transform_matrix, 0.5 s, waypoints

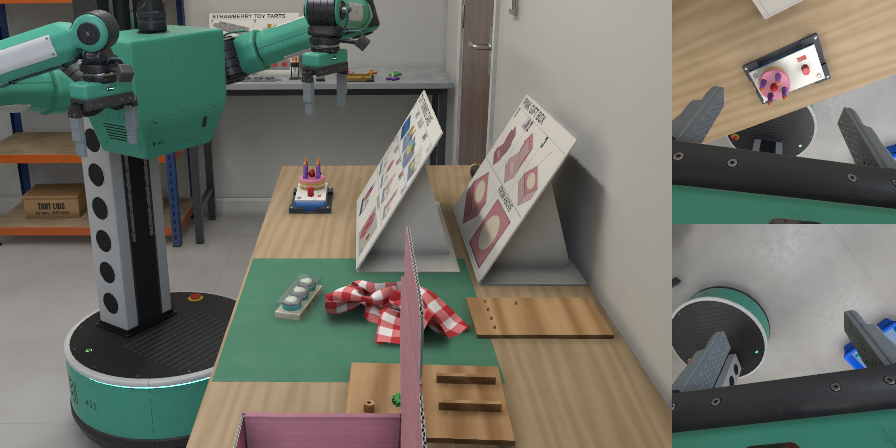R 419 -466 224, 0 0 -100, 0 -100 0, 110. L 579 18 233, 0 0 -100, 0 -100 0, 110. Base. Camera 1628 -1419 582, -55 77 -34, 82 58 -1
right matrix: 1.000 0.000 -0.002 0.419 0.000 -1.000 0.001 -0.466 -0.002 -0.001 -1.000 0.224; gripper: 0.110
left matrix: 1.000 0.000 -0.002 0.579 0.000 -1.000 0.001 0.018 -0.002 -0.001 -1.000 0.233; gripper: 0.110
base: 0.000 0.000 0.000

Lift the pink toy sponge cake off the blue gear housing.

right matrix: 1.000 0.000 -0.001 0.420 0.000 -1.000 0.000 -0.467 -0.001 0.000 -1.000 0.224
left matrix: 1.000 0.000 -0.001 0.579 0.000 -1.000 0.001 0.018 -0.001 -0.001 -1.000 0.233
base: 0.005 0.035 -0.044
